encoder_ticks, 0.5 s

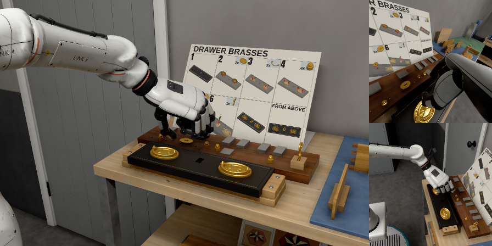R joints -10 -9 116 -61 58 85, 606 -18 92, 33 9 -94, 47 -88 8, 41, tips 22 24 171, 22 112 176, 9 62 106, -14 57 94, -30 56 85. Torso joints 308. Base. Camera -158 -458 471, 80 47 -37, 50 -87 -3
1935,1946,3368,1354,2713,3015,41,22,24,171,22,112,176,9,62,106,-14,57,94,-30,56,85,308,0,0,2048

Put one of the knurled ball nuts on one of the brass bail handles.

2030,2019,3261,1519,2650,2627,15,25,41,155,25,91,157,9,62,105,-14,57,94,-31,55,85,308,0,0,2048
